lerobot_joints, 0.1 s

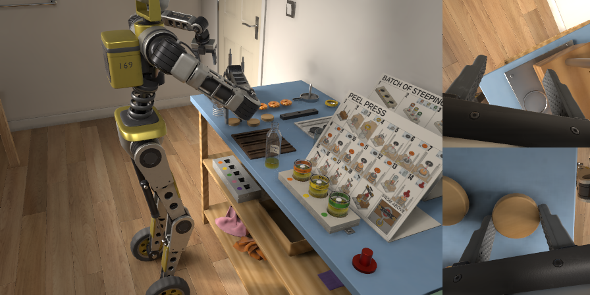R joints 53 17 -77 100 -125 96 -14, 364 -14 21, 0 0 -100, -100 -2 0, 54. L joints 94 78 -99 128 -117 90 -77, 384 367 170, 26 32 -91, 78 -62 0, 72. Torso joints 471. Base. Camera -234 -1356 716, 33 81 -49, 93 -37 0
{"right_j1.pos": 52.7, "right_j2.pos": 16.9, "right_j3.pos": -77.2, "right_j4.pos": 99.7, "right_j5.pos": -124.9, "right_j6.pos": 96.1, "right_j7.pos": -14.1, "right_grip.pos": 49, "left_j1.pos": 93.6, "left_j2.pos": 77.6, "left_j3.pos": -99.3, "left_j4.pos": 128.1, "left_j5.pos": -116.6, "left_j6.pos": 90.3, "left_j7.pos": -76.8, "left_grip.pos": 66, "t1.pos": 470.7, "forward.pos": 0.0, "left.pos": 0.0, "turn_left.pos": 0.0}

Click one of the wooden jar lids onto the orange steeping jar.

{"right_j1.pos": 52.7, "right_j2.pos": 16.9, "right_j3.pos": -77.2, "right_j4.pos": 99.7, "right_j5.pos": -124.8, "right_j6.pos": 96.1, "right_j7.pos": -14.1, "right_grip.pos": 40, "left_j1.pos": 93.6, "left_j2.pos": 77.6, "left_j3.pos": -99.3, "left_j4.pos": 128.1, "left_j5.pos": -116.6, "left_j6.pos": 90.3, "left_j7.pos": -76.8, "left_grip.pos": 66, "t1.pos": 470.7, "forward.pos": 0.0, "left.pos": 0.0, "turn_left.pos": 0.0}
